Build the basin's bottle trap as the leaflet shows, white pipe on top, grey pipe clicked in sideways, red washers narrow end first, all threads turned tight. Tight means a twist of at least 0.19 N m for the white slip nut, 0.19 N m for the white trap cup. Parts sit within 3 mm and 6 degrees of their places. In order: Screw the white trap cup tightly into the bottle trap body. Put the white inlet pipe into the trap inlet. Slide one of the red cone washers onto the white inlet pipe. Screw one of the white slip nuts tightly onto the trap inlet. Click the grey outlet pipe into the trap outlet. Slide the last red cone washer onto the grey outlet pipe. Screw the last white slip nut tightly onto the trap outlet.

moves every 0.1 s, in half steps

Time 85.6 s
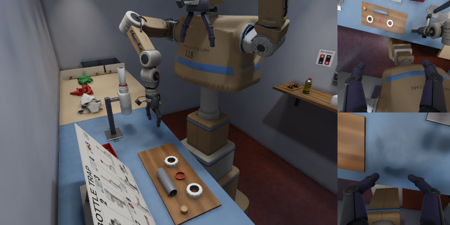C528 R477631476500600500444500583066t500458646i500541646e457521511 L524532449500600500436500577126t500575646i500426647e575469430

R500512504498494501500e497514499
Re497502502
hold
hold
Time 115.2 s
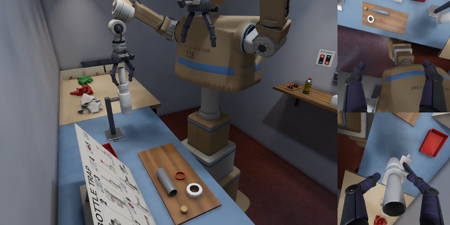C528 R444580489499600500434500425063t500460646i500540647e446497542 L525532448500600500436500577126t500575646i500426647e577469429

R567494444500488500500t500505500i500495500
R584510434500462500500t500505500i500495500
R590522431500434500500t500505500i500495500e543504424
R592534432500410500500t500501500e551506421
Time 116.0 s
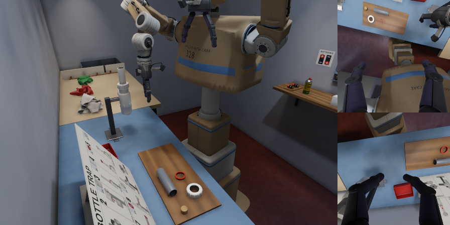C528 R473593466500600499525499403043t500470646i500530646e461500517 L525532448500600500436500577126t500575646i500426647e576469429

R504576500483394498500t500498500
R499580505482392501500
R499578505481392504500e477538500
R500578504481392507500e473546502
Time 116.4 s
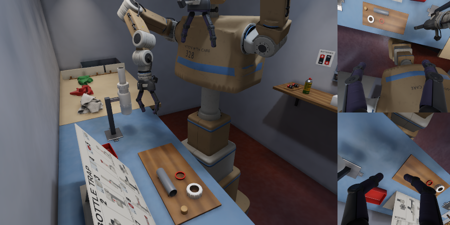C528 R473609466505599489584490447047t500468646i500531647e456507517 L525532448500600500436500577126t500575646i500426647e577469429

R500578504480392509500e467564503
R500576504479398512500e465572507
R500568504479406512500e466570513
R500556504483424510500e471564514
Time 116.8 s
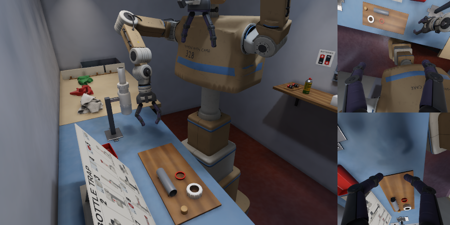C528 R473627466510597479597496524047t500468646i500531647e450520518 L525532448500600500436500577126t500575646i500426647e577469429

R502540503486444508500e475556517
R501520502492468507500e485534511
Re497514502
hold
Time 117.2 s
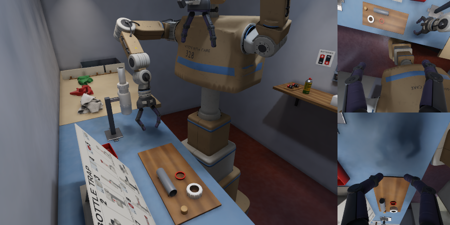C528 R473631466510597477591500542047t500468646i500531647e447528520 L525532448500600500436500577126t500575646i500426647e577469429

hold
hold
R501498502
hold
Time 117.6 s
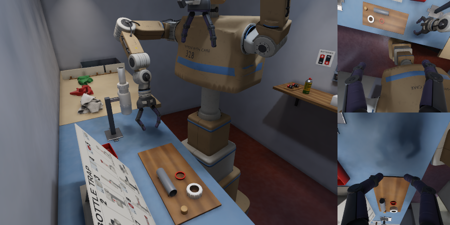C528 R473631466510597477591500542047t500468646i500531647e447528520 L525532448500600500436500577126t500575646i500426647e577469429

R499498503
hold
hold
hold
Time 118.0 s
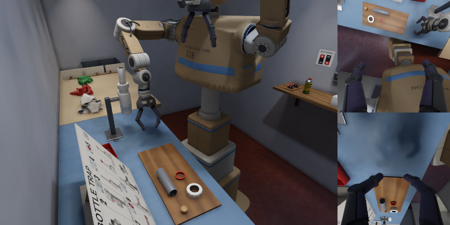C528 R473631466510597477591500542047t500468646i500531647e446528520 L525532448500600500436500577126t500575646i500426647e577469429

B501502500
B505510500
B510521500
B516533499
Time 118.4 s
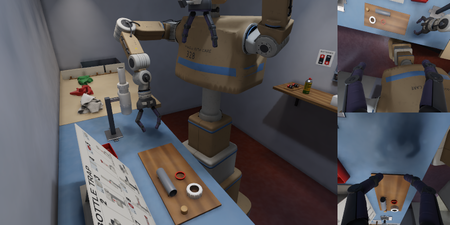C528 R474631461511597476591500542047t500468646i500531647e448528516 L526532443500600500436500577126t500575646i500426647e578469425

B521542499
B525551499
B527556500
B530561499
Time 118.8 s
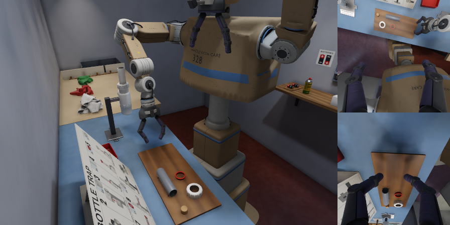C528 R479631441510597477591500542047t500468646i500531647e453528495 L530532423500600500436500577126t500575646i500426647e582469404

B530562499
B529561499
B528558500
B525551500
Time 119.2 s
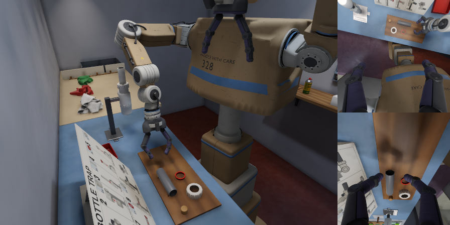C528 R486631411510597477591500542047t500468646i500531647e459528469 L538532393500600500437500577126t500575646i500426647e589469377

B522544500
B516533499
B511523499
B505511500
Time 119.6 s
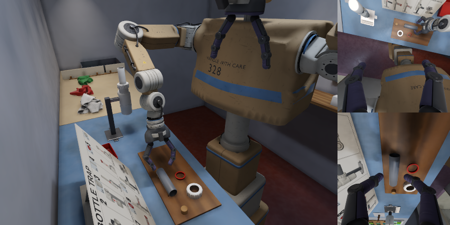C528 R489631398510597477591500542047t500468646i500531647e462528454 L541532379500600500437500578126t500575646i500426647e592469362

hold
hold
hold
hold
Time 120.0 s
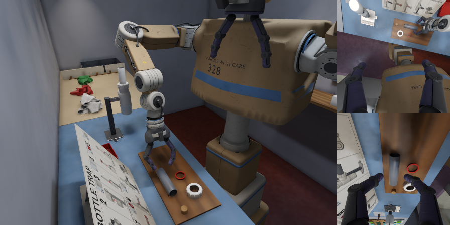C528 R489631398510597477591500542047t500468646i500531647e463528452 L541532380500600500437500577126t500575646i500426647e593469361

R502498499
hold
hold
hold
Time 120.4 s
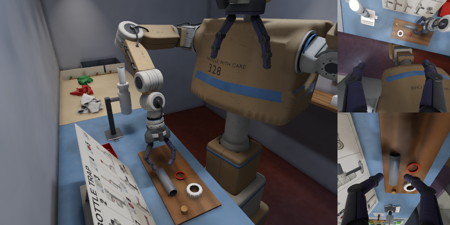C528 R489631398510597477591500542047t500468646i500531647e463528452 L541532379500600500437500577126t500575646i500426647e593469360

hold
R503508501 L502498503
R503520498e497530499
R505536497e498548497
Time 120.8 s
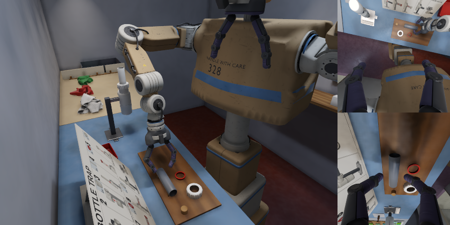C528 R489634397510597477591500542047t500468646i500531647e463530452 L541532380500600500437500577126t500575646i500426647e592469361

R503542498
R504544500
R503536501497502499500
R501524502
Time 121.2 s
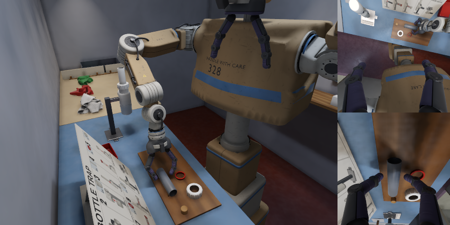C528 R490643397511597476591500541047t500468646i500531647e463538451 L541532380500600500437500577126t500575646i500426647e593469361

R501512502t500505501i500494500
R501504502t500511501i500487500
R501502502t500512500i500487500
Rt500506499i500495499e499508503
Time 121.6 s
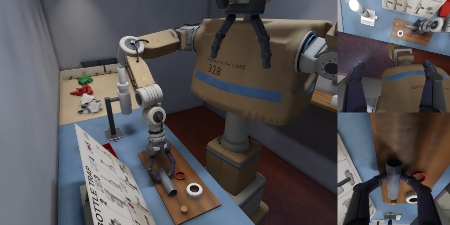C528 R490644397511596476591500541028t500477647i500522647e463540451 L541532380500600500437500577126t500575646i500426647e593469361

Rt500512496i500483494
Rt500525489i500464481
Rt500536480i500450466
Rt500536479i500451466
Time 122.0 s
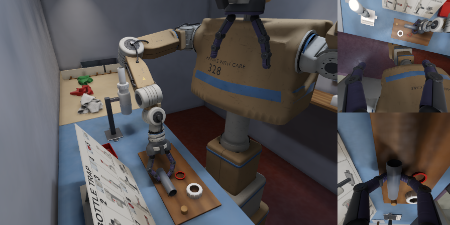C528 R489644397511596476591500541024t500480645i500520646e463541452 L541532380500600500437500577126t500575646i500426647e592469360

Ri500451466
Rt500535480
hold
hold
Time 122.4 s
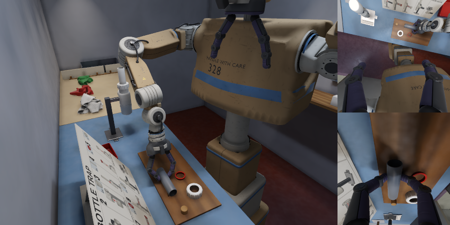C528 R490644397511596476591500541024t500480645i500521646e463541452 L541532380500600500437500577126t500575646i500426647e592469360

hold
R503496501
hold
hold
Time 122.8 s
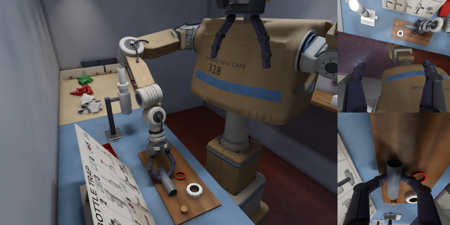C528 R490644397511596476591500541024t500480645i500521646e463541452 L541532380500600500437500577126t500575646i500426647e592469360

hold
R501490502
R501480502
R501468502
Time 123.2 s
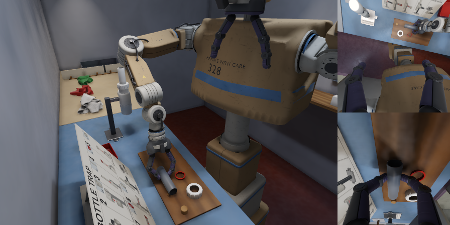C528 R490643397511596476591500541024t500480645i500521646e463540452 L541532380500600500437500577126t500575646i500426647e592469360

R501456502
R503442501
R501432502
R501440502
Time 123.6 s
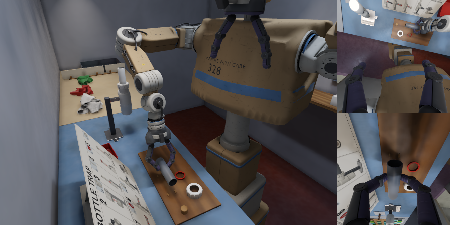C528 R490630397510596476591500541024t500480645i500521646e461532454 L541532380500600500437500577126t500575646i500426647e592469360

R501458502
R503476501
hold
hold
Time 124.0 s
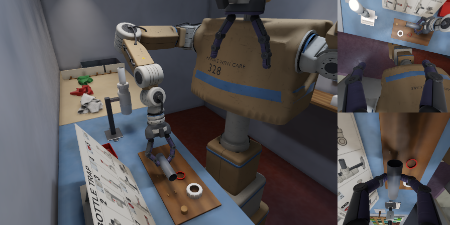C528 R490626397511596476591500541024t500480645i500521646e461529455 L541532380500600500437500577126t500575646i500426647e592469360

R501498502
hold
B498496500
B495488500
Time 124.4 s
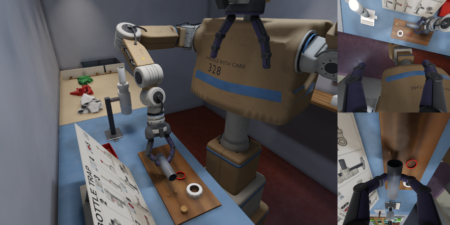C528 R490627398511597476591500541024t500480645i500521646e461529455 L541532380500600500437500577126t500575646i500426647e592469361

B491479500
B487472500
B483464500
B480457500
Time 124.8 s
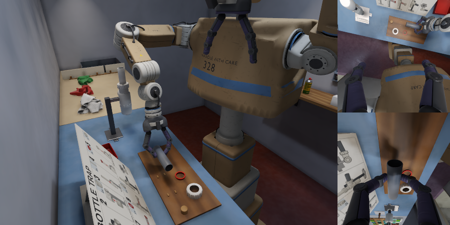C528 R487627409511596476591500541024t500480645i500521646e458529467 L538532392500600500437500577126t500575646i500426647e589469373

B477451500
B476447499
B475445499
B474443499
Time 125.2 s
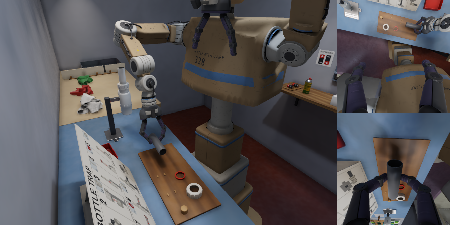C528 R480626434511596476591500541024t500480645i500521646e452529489 L531532417500600500437500578126t500575646i500426647e583469395

B474444500
B475446500
B477449500
B479454499
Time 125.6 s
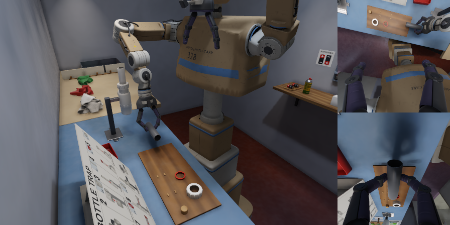C528 R475626455511596476591500541024t500480645i500521646e446529513 L526532438500600500437500578126t500575646i500426647e577469418

B481460499
B485468500
B489476500
B492483500
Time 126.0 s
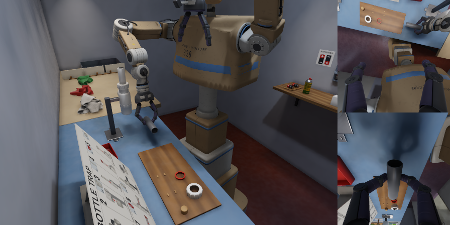C528 R471626471511596476591500541024t500480645i500521646e443529527 L521532454500600500437500578126t500575646i500426647e573469433

hold
hold
Rt500534481i500450465
hold
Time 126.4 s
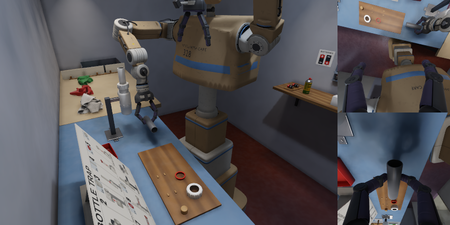C528 R470627472511597476591500541024t500480645i500521646e442529530 L521532454500600500437500578126t500575646i500426647e573469435

hold
hold
hold
hold
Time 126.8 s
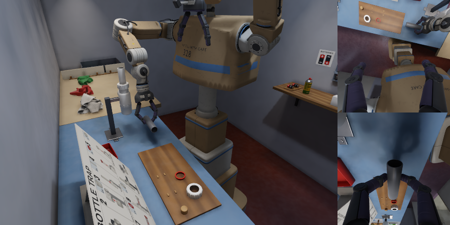C528 R470626472511596476591500541024t500480645i500521646e442529530 L521532455500600500437500578126t500575646i500426647e573469435

hold
R507494524
R511492551
R516488586
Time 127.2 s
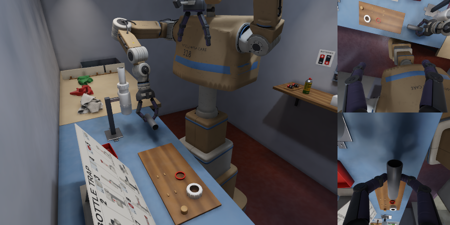C528 R472626478510596476591500541024t500480645i500521646e440528533 L521532454500600500437500578126t500575646i500426647e573469435

R515486609
R499482617
R477478611e467480598
R454474608e470478622
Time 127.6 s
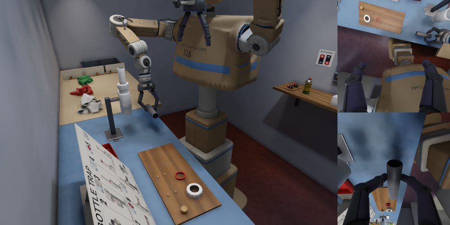C528 R471623498510596475591501540024t500480645i500521646e433525549 L521532455500600500437500578126t500575646i500426647e573469435

R444472607e475492647
R436470609e488502665
R436466605500500500500e510498659
R433454595e525496654
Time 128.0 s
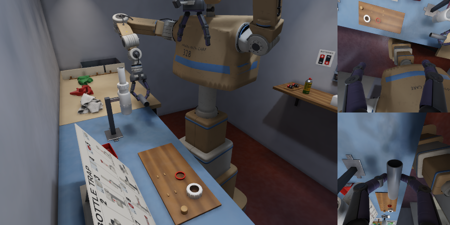C528 R456616523511596474591501540024t500480645i500521646e431524582 L521532455500600500437500578126t500575646i500426647e573469435

R430442583e537504634
R430438566
R429440553
R432446530
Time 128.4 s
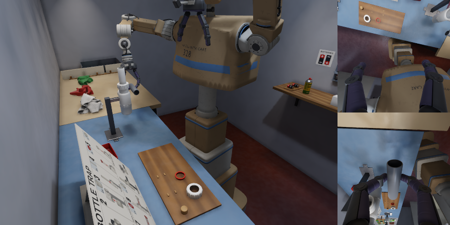C528 R442604536511596474591501541024t500480645i500521646e439525605 L521532455500600500437500578126t500575646i500426647e573469435

R439452510
R451462499
R467472496
R485484497
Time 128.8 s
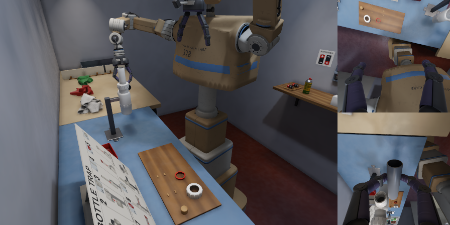C528 R433598536511596475591500541024t500480645i500521646e439523605 L521532455500600500437500578126t500575646i500426647e573469435

hold
hold
hold
hold
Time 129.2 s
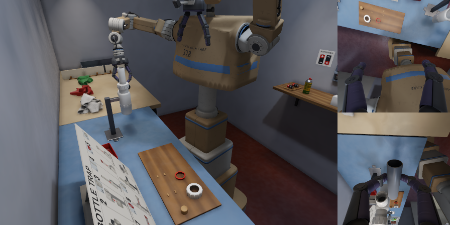C528 R432598536511596475591500541024t500480645i500521646e439522605 L521532455500600500437500578126t500575646i500426647e573469435

hold
hold
R503498498
hold
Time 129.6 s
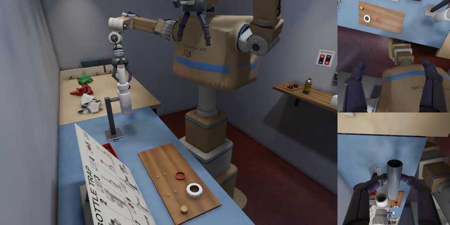C528 R432598536511596475591500541024t500480645i500521646e439522605 L521532455500600500437500578126t500575646i500426647e573469435

hold
R504496500
hold
hold
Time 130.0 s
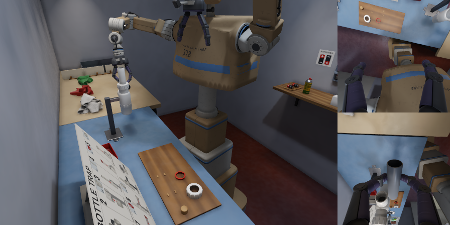C528 R433598536511596475591500541024t500480645i500521646e439522604 L521532455500600500437500578126t500575646i500426647e573469435

hold
hold
hold
hold
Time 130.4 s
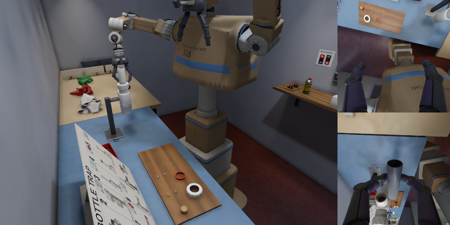C528 R433598536511596475591500541024t500480645i500521646e439522604 L521532455500600500437500578126t500575646i500426647e573469435

hold
hold
R498500492500498500500
R490502483
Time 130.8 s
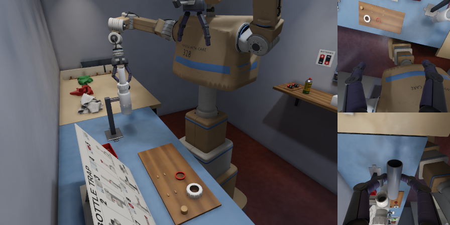C528 R432598535511596475591500541024t500480645i500521646e439522604 L521532455500600500437500578126t500575646i500426647e573469435

R480506470
R474508464
R475506461500498500500
R482504464
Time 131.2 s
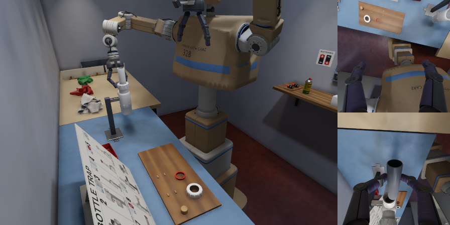C528 R426600528512596476591499542024t500480645i500521646e436521596 L521532455500600500437500578126t500575646i500426647e573469435

R493502472
R502500480e495490480
R508498486
R510496485
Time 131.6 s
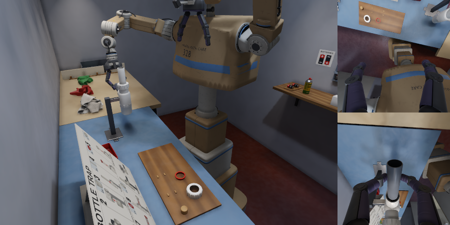C528 R426601524512596476591500542024t500480645i500521646e434519591 L521532455500600500437500578126t500575646i500426647e573469435

R509496488
R507496491
R504496495
hold
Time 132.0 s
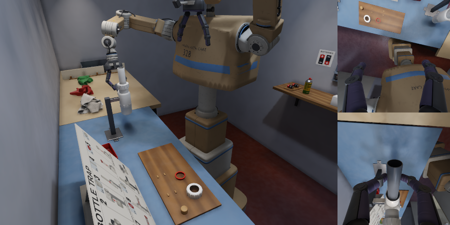C528 R427601522512596476591500542024t500480645i500521646e434519590 L521532455500600500437500578126t500575646i500426647e573469435

hold
hold
R508496493
R511496487
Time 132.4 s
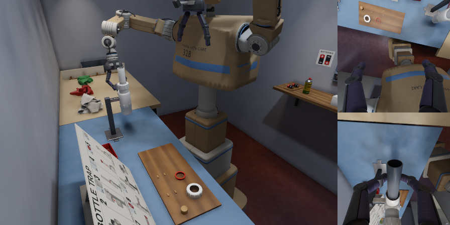C528 R427601522512596476591500542024t500480645i500521646e434519589 L521532455500600500437500578126t500575646i500426647e573469435

R514498476
R517498469
R518496471
R515496475
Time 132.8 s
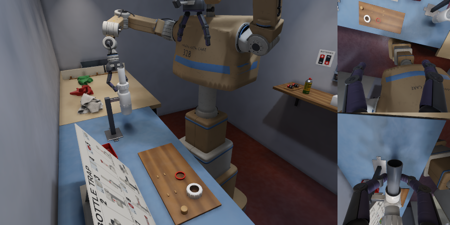C528 R430601516511596476591500542024t500480645i500521646e433518585 L521532455500600500437500578126t500575646i500426647e573469435

R515496478
R516494472
R517494469t500535480i500451466
R517494469
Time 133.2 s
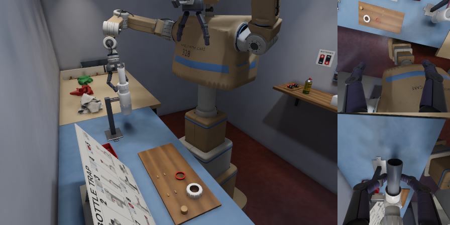C528 R430601516511597477591499541024t500480645i500521646e432518582 L521532456500600500437500578126t500575646i500426647e573469434

hold
R515496475
hold
hold
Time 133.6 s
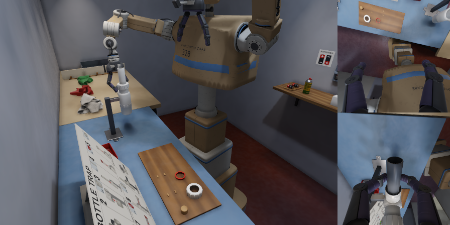C528 R430601515511597477591499541024t500480645i500521646e432518581 L521532455500600500437500578126t500575646i500426647e574470434

R512494481
R510494485
R506494494
R503496501
